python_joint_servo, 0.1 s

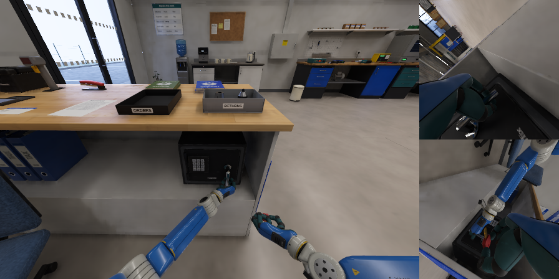R joints 39 84 -93 136 -59 -47 45, 451 -218 571, 93 -16 -34, 17 98 1, 11, tips 17 27 107, 18 64 108, 6 44 67. L joints 28 -1 -33 60 -35 1 -41, 694 -94 496, 100 -1 -8, 1 100 8, 0, tips 16 -42 122, 21 -55 124, 4 -55 124. Torso joints 299. Base. Head 0 32. Camera 142 -2 1111, 85 0 -53, 0 -100 0
right.servo_j([0.680, 1.467, -1.629, 2.375, -1.031, -0.817, 0.786])
right.gripper.move(0.011)
right.move_thumb(0.017, 0.027, 0.107)
right.move_index(0.018, 0.064, 0.108)
right.move_middle(0.006, 0.044, 0.067)
left.servo_j([0.492, -0.012, -0.571, 1.049, -0.606, 0.025, -0.713])
left.gripper.move(0.000)
left.move_thumb(0.016, -0.042, 0.122)
left.move_index(0.021, -0.055, 0.124)
left.move_middle(0.004, -0.055, 0.124)
torso.move(0.299)
base.move(0.000, 0.000, 0.000)
head.move(0.001, 0.560)

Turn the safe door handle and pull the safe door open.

right.servo_j([0.680, 1.466, -1.629, 2.376, -1.029, -0.817, 0.784])
right.gripper.move(0.009)
right.move_thumb(0.016, 0.029, 0.106)
right.move_index(0.019, 0.060, 0.107)
left.servo_j([0.572, 0.132, -0.785, 1.139, -0.523, -0.168, -0.665])
left.gripper.move(0.009)
left.move_thumb(0.015, -0.035, 0.125)
left.move_index(0.022, -0.060, 0.126)
left.move_middle(0.004, -0.058, 0.125)
